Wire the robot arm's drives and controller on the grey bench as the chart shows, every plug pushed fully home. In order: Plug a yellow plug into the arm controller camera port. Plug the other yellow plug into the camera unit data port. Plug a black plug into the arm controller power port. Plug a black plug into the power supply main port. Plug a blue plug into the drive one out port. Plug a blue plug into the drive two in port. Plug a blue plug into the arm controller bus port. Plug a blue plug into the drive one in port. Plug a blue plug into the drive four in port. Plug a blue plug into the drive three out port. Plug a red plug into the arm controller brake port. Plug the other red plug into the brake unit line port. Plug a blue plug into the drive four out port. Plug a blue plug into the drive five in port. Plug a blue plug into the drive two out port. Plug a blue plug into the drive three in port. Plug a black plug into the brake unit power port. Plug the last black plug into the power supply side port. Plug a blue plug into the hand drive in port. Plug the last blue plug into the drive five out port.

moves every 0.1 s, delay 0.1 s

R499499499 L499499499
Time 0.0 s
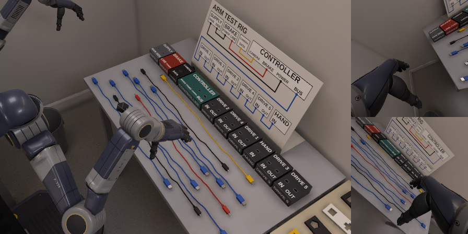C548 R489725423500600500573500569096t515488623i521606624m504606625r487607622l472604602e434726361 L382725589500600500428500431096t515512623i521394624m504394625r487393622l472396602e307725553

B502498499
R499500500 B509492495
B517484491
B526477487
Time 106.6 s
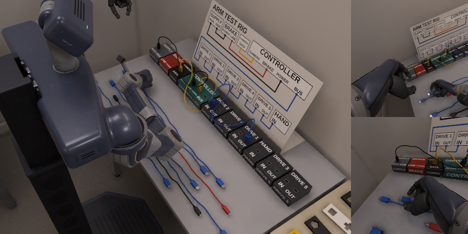C548 R454772551464575556585501553006t516532623i516563624m506543573r490540565l479539558e488745439 L443701569518594471415500447015t515474624i515432625m507457574r490460566l479461559e367711545

R499508500t499499501i499500501m500500501r500500501
R500506498t500502500i500496500
Rt500504500i501495500
hold
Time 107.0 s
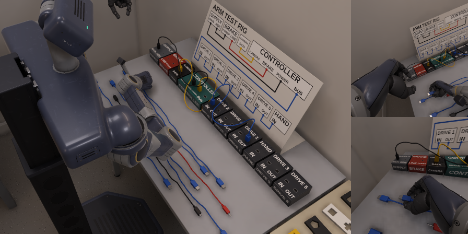C548 R453776551464574556585501553006t515532624i516562625m506543574r490541566l478539560e487746440 L443701569518594471415500447015t515474624i515432625m507457574r490460566l479461559e367711545

Rt500501500i500498500
Rt501513496i502487495m500500498r500500498l501500498
Rt502524491i504476490m500500497r500500497
Rt503530487i505471486m500500497r500500497l501500497
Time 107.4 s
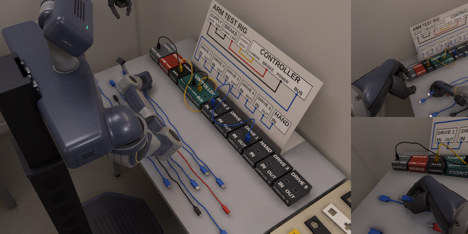C548 R453776551464574556585501553003t516533624i516559625m506543573r490541565l479539559e487746439 L443701569518594471415500447015t515474624i515432625m507457574r490460566l479461559e367711545

Rm500500497r500500497
Ri505473487m500500497r500500497l501500497
R500499499m500500497r500500497
R500497499m500500497r500500497l500500498
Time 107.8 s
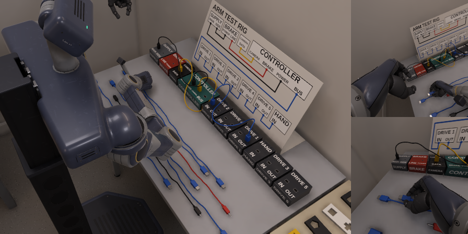C548 R453776551464574556585501553002t516534624i517559625m506544569r490540562l479539555e487746439 L443701569518594471415500447015t515474624i515432625m507457574r490460566l479461559e367711545

R500486498m500500497r500500497l500500498
R501473497e507492506
R503464495498497496500m500500497r500501498l500501498
R504460492495494492500
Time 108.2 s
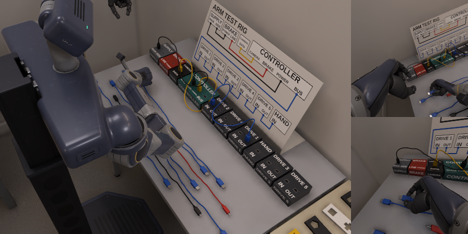C548 R454768551464575556584501554002t515534624i517559625m506544566r490540559l479539553e488744440 L443701569518594471415500447015t515474624i515432625m507457574r490460566l479461559e367711545

R505458491493491490500
R504459491492489488500m500501498r499501499l500501499
R504459491492489487500e513472517
R505460491493489487500e513470516
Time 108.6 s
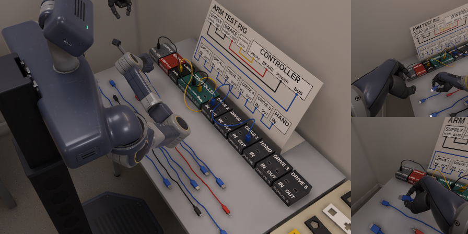C548 R456750547470586542575494565002t515534624i517559625m506544563r490542557l478541551e494736446 L443701569518594471415500447015t515474624i515432625m507457574r490460566l479461559e367711545

R508463490493488487500r500501499l500501500
R511467489493488488500
R515472489493488488500
R520477488494487488500
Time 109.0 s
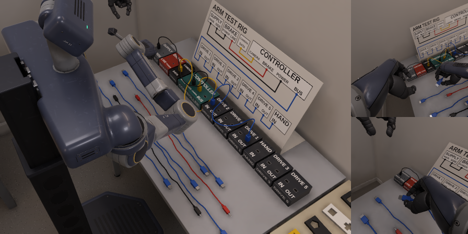C548 R461735542482594528561488579002t515534624i517559625m506545562r490542556l478542551e499724451 L443701569518594471415500447015t515474624i515432625m507457574r490460566l479461559e367711545

R524483487495487488500
R528488486495487487500
R531493484496487487500e523490485
R534496484496487488500
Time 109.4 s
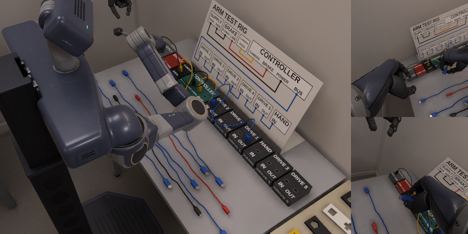C548 R473728537496598518541485590002t515534624i517559625m506545562r490542556l478542551e507718449 L443701569518594471415500447015t515474624i515432625m507457574r490460566l479461559e367711545

R535499484497487488500
R535499483498487487500
R536499483498487487500
R536499483498487487500
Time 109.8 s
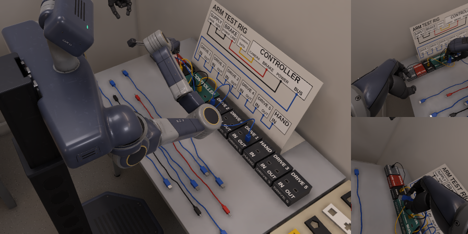C548 R490728529512598515519483597002t515534624i517559625m506545562r490542556l478542551e517716439 L443701569518594471415500447015t515474624i515432625m507457574r490460566l479461559e367711545

R535499483499487487500e519497472
R535499483500487487500
R534500483500487487500
R532504484500487486500
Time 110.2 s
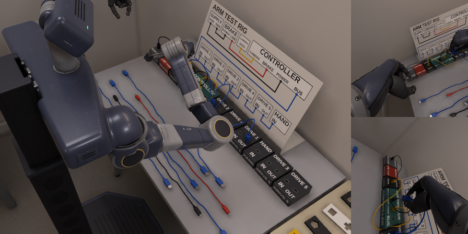C548 R506728522528594518495483598002t515534624i517559625m506545562r490542556l478542551e525716426 L443701569518594471415500447015t515474624i515432625m507457574r490460566l479461559e367711545

R528508486501488486500
R523513488502488486500
R519518491502488486500
R515522493502489486500e500511476
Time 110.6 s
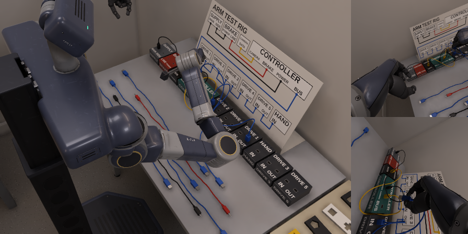C548 R519732517544586526473485595002t515534624i517559625m506545562r490542556l478542551e529719413 L443701569518594471415500447015t515474624i515432625m507457574r490460566l479461559e367711545

R510528495503489485500e498513477
R505534497503489485500e494517480
R502537499502490486500e491519484
R502537500502492488500e491518487
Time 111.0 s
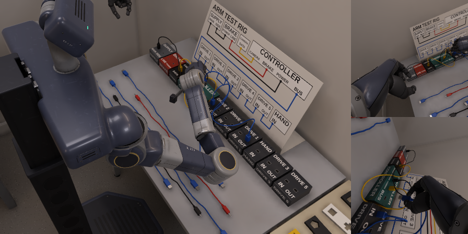C548 R523745517557573537455490589002t515534624i517559625m506545562r490542556l478542551e528725403 L443701569518594471415500447015t515474624i515432625m507457574r490460566l479461559e367711545

R504532501502495493500e493513492
R506524502
R504512501
R501503500500500500500
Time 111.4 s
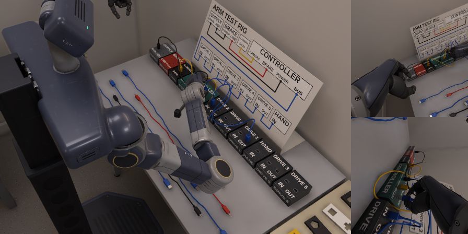C548 R525758518561567542448493585002t515534624i517559625m506545562r490542556l478542551e524731399 L443701569518594471415500447015t515474624i515432625m507457574r490460566l479461559e367711545

hold
hold
R500500498501501500500
R500502498502502501500
R499501498502502501500
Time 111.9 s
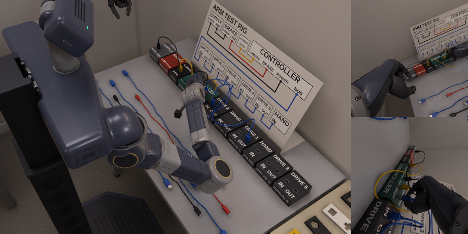C548 R526758518561567542449493586002t515534624i517559625m506545562r490542556l478542551e524732399 L443701569518594471415500447015t515474624i515432625m507457574r490460566l479461559e367711545

hold
R500499499
hold
hold
hold
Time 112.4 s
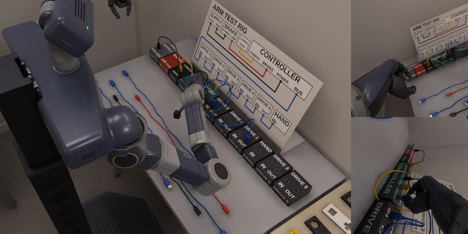C548 R526759518561567542450491586002t515534624i517559625m506545562r490542556l478542551e522734399 L443701569518594471415500447015t515474624i515432625m507457574r490460566l479461559e367711545

R499500499
hold
R499502499
R500503499
R500504499
R500505498
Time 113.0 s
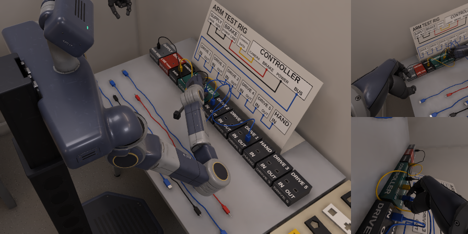C548 R526760518561567542450491586002t515534624i517559625m506545562r490542556l478542551e522735399 L443701569518594471415500447015t515474624i515432625m507457574r490460566l479461559e367711545

R501504498
hold
hold
hold
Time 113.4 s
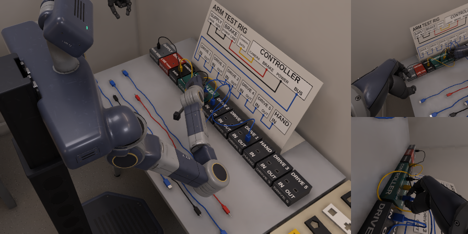C548 R525761518561567543450490586002t514535624i517559625m506545562r490542556l478542551e522735398 L443701569518594471415500447015t515474624i515432625m507457574r490460566l479461559e367711545

hold
R501503498500500500500t507532485i506468483
R502503498501500500500t507535483i506465481
R502505497502500501500t507536482i507465480
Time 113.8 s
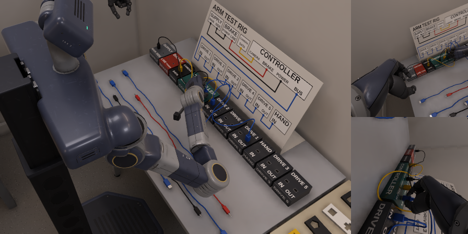C548 R525761518561566543450490586002t514535624i516559625m506545562r490542556l478542551e522735398 L443701569518594471415500447015t515474624i515432625m507457574r490460566l479461559e367711545

R502508497503500502500
R503509497503501502500i507464480r500501499
R504511496503501502500
R505514495503500502500
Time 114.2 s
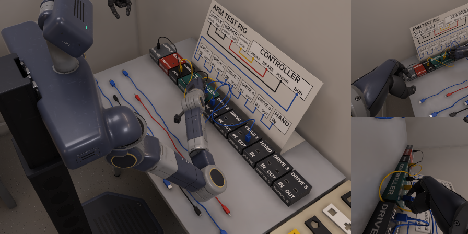C548 R525762517560565547450484585001t513536623i516560625m506545562r490543556l478542551e520738396 L443701568518594471415500447015t515474624i515432625m507457574r490460566l479461559e367711545

R506516495502500502500
R506515497500501501500
R506511498t508532483
hold
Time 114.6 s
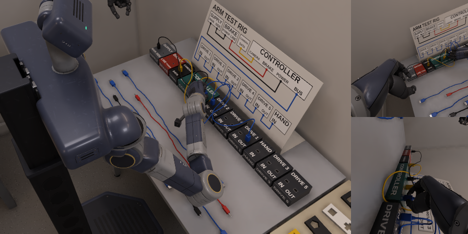C548 R525764517558564550450479584000t510539622i516562626m506545562r490543556l478542551e517740393 L443701569518594471415500447015t515474624i515432625m507457574r490460566l479461559e367711546

hold
R502504501493501497500t507524490i505469486
R499499504490501495500t503508498i502488497
R499499503493501497500t500499500i500501500
Rt499500499i499503500
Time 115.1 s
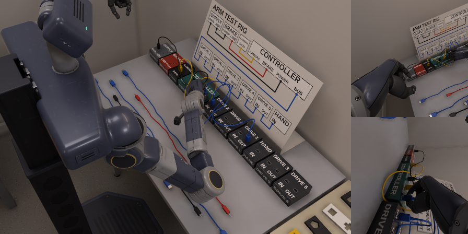C548 R525764517561565545450487586001t511537623i516562626m506545562r490543556l478542551e519739396 L443701568518594472415500447015t515474624i515432625m507457574r490460566l479461559e367711546

R501500500499500499500t499499499i499504500
R500499500t499498499i499504500
Rt502492501i499504500m500499505r500498504l501498503
R499499499t505490501m500499504l500499503
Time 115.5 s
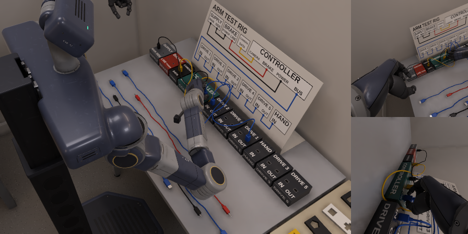C548 R526764518562566543450490586006t510534622i515566626m506545562r490543556l478542551e520738397 L443701569518594471415500447015t515474624i515432625m507457574r490460566l479461559e367711545

Rt505492502m500499507r500498506l500498505
Rt503497501i500499499m500500504l500499503 L500500497
R495493495m500500503r500500504 L509505483498501499500
R490485491t500501500m500500502r500500502l501500502 L520510466496502498500e505513498
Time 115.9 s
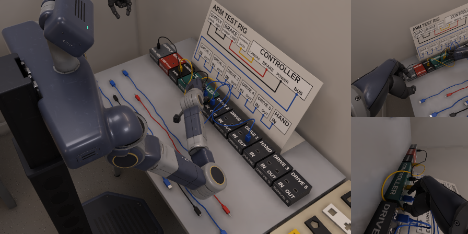C548 R525764518562566543450490586016t515525624i515569626m507543569r490541562l478540556e520738398 L443701568518594471415500447015t515474624i515432625m507457574r490460566l479461559e367711545

R487476489502501501500m500500502r500500502 L526513456496503497500e507515498
R486468489505504503500m500500502r500500502 L527514454495504497500e508518498
R487462487508506506500m500500502l500500502 L527514455495504497500e513517500
R488458485511508508500m500500502 L526514456495504497500e514516500
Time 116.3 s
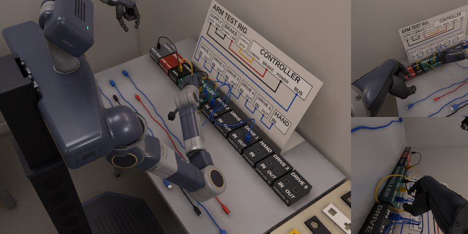C548 R520754514562565544453486587015t515526624i515568625m507543571r490541565l479540558e518739396 L454707551520591464413500451015t515474624i515432625m507457574r490460566l479461559e369718545

R492460479513509509500m500500502 L526514455495504496500e514516499
R498464472513509509500 L526513455495503496500e515515500
R502469466513509510500 L526513455495503497500e518514501
R505472463512509511500 L527514455495504497500e520514501
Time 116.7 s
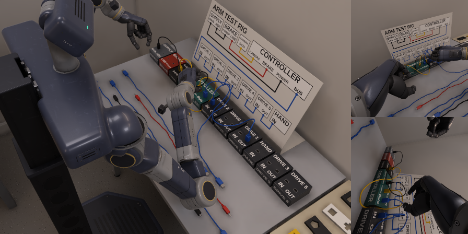C548 R517736505559565548467464587015t515526624i515568625m507543574r490541566l478539560e511746390 L466713531523587457410501456015t515474624i515432625m507457574r490460566l479461559e376725544

R508477459511508512500 L527514455495504497500e522514501
R511481454511507512500 L526514455495503497500e524514501
R514483451511507513500 L526514456495503496500e526514499
R514484450510507514500 L526514456495503496500e528514498
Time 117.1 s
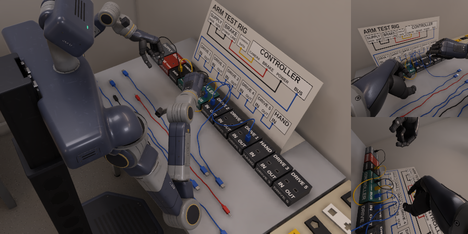C548 R520726488553566554486444582015t515526624i515568625m507543574r490541566l478539560e498752376 L478719511523582448408502461015t515474624i515432625m507457574r490460566l479461559e386730545

R514485450508506515500 L526514456495503497500e530513498
R515485451507506516500 L527514456495503497500e532513496
R516485451505506516500 L527514456495503497500e533515493
R516485450503506517500e491481465 L526515457495502497500e533515489
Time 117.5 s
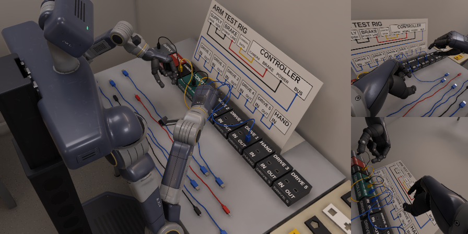C548 R526718466544569558509432573015t515526624i515568625m507543574r490541566l478539560e486752361 L490725491524577441406503466015t515474624i515432625m507457574r490460566l479461559e399736544

R516485450502506518500e494477466 L526515457494501497500e532516486
R516485450501506518500 L527515457494501497500e532516483
R516484451499506518500e501478476 L527515457495499498500e535514480
R516483452498506518500e508484488 L526515457496496500500e538511478
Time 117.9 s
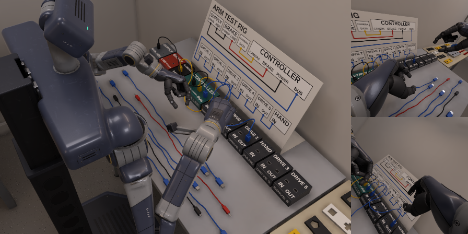C548 R533712444530576558533435568015t515526624i515568625m507543574r490541566l478539560e482743347 L502732471525570433405504469015t515474624i515432625m507457574r490460566l479461559e414743538

R515483453496506517500e515488496 L526515457498494501500e542507476
R514484456495506517500e519484495 L526515457500493502500e545503474
R513486460494506517500 L525516459502493502500e543501473
R512487464493507516500 L524518462502493502500e539499472
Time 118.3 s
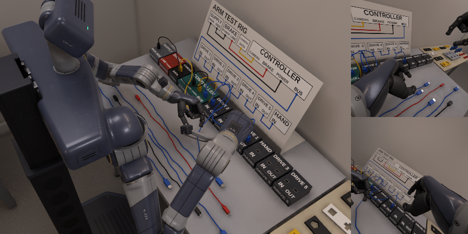C548 R539705423514584552555450567015t515526624i515568625m507543574r490541566l478539560e487736343 L514738451528568432407501462015t515474624i515432625m507457574r490460566l479461559e432746528

R509488472493508515500 L521521466502493502500e531499473
R506491480492508515500 L518525471503493502500e524499474
R504494490491508514500 L514531479503493502500e514502477
R502497498491508514500 L510537486502493502500e504506481
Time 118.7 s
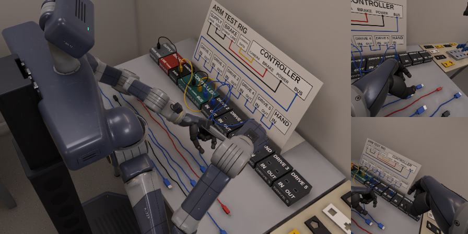C548 R543701409498591542572473563015t515526624i515568625m507543574r490541566l478539560e491721334 L524748435531572438411499454015t515474624i515432625m507457574r490460566l479461559e447745516

R500499502491509513500 L507541489502494502500e498509485
R500499502491509512500 L506541491e496509487
R500499501494506508500 L503527494501498500500e497505492
L500510498
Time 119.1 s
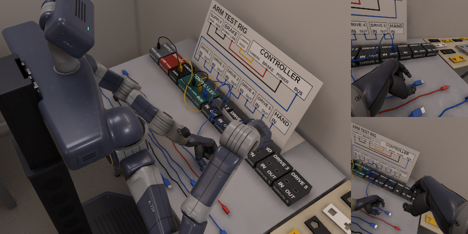C548 R544701408483594530584497555015t515526624i515568625m507543574r490541566l478539560e497707332 L528766429534574442415498447015t515474624i515432625m507457574r490460566l479461559e447749509

R498499500500501500500
hold
hold
hold
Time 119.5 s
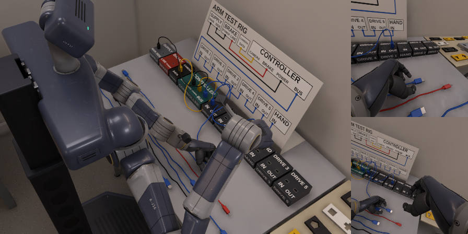C548 R544701408482594529585500553015t515526624i515568625m507543574r490541566l478539560e498705332 L528769429535574443416498446015t515474624i515432625m507457574r490460566l479461559e446749508

hold
R498499501 L499499501
R497500502 L498498502
hold
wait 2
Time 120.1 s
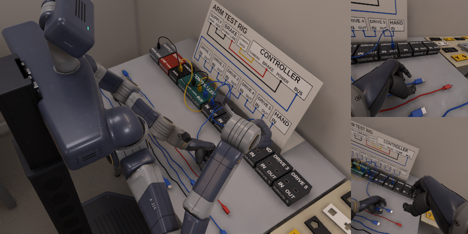C548 R544701409482594529585500553015t515526624i515568625m507543574r490541566l478539560e498705332 L528768429535575443416498446015t515474624i515432625m507457574r490460566l479461559e446749508

L506504493t500499500
L513508486500501500500t501494499i501504499m499500499r500500499l500500499
L513510487t501500500i500501500m499500500r500500501l501500500
L508510491500501499500t500495499i500504500r500500499
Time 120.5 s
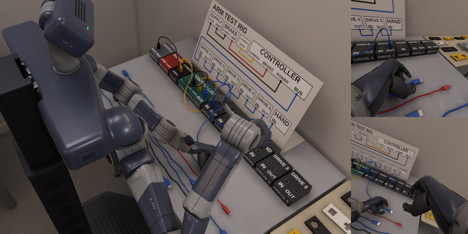C548 R543701409482594529585500553015t515526624i515568625m507543574r490541566l478539560e498705332 L531770426534575443415498447012t515472624i515433625m506457574r490460566l479461559e449748506

L503510496t499499501i499500501m500500501r500500501l500500501
L500509499t500497500i500503500
L498505500t500497500i500504500
Lt500496500i500505500
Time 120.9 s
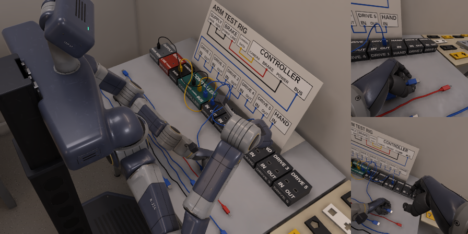C548 R543701409482594529585500553015t515526624i515568625m507543574r490541566l478539560e498705332 L534775423534574443415499448009t515469624i515435625m506457574r490460566l479461560e450748504

L499500501i500504500
Lt500499500i500502500
Lt501488496i502512496m500500498r500500498l500499498
Lt502477491i504522491m500500497r500500497l501500497
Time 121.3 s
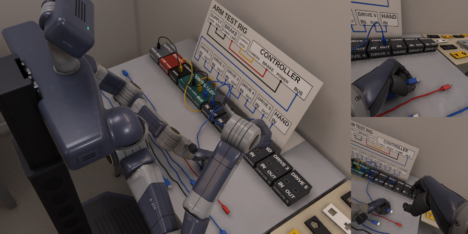C548 R543701409482594529585500553015t515526624i515568625m507543574r490541566l478539560e498705332 L534775423534574443415499448005t515467625i515438626m506457574r490460566l479461560e450748504

Lt503472487i505527487m500500497r500500497l501499497
Lt502477490i504523490m500500497r500500497l501499497
Lt501486495i502516494m500500497r500500497
Lt501491497i499512496m500500497r500500497l500500498
